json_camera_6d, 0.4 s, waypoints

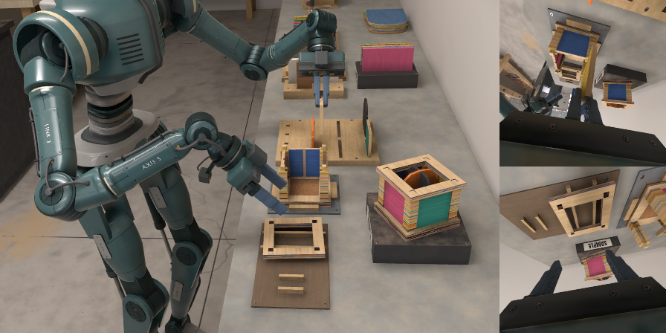R 61 57 1126, 73 60 33, 4 -52 86, 82. L 173 -157 1349, -3 97 -24, 99 0 -11, 7. Base. Camera 758, -6 -86 -51
{"right": {"position": [0.061, 0.057, 1.126], "rotation": [-0.681, 0.611, 0.403, 0.042, -0.516, 0.855], "gripper": 0.082}, "left": {"position": [0.173, -0.157, 1.349], "rotation": [0.109, 0.241, 0.964, 0.994, 0.001, -0.113], "gripper": 0.007}, "base": [0.000, 0.000, 0.000]}

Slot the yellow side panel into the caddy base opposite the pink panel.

{"right": {"position": [0.061, 0.057, 1.125], "rotation": [-0.681, 0.611, 0.403, 0.042, -0.517, 0.855], "gripper": 0.082}, "left": {"position": [0.175, -0.098, 1.282], "rotation": [0.114, 0.245, 0.963, 0.993, -0.004, -0.116], "gripper": 0.000}, "base": [0.000, 0.000, 0.000]}
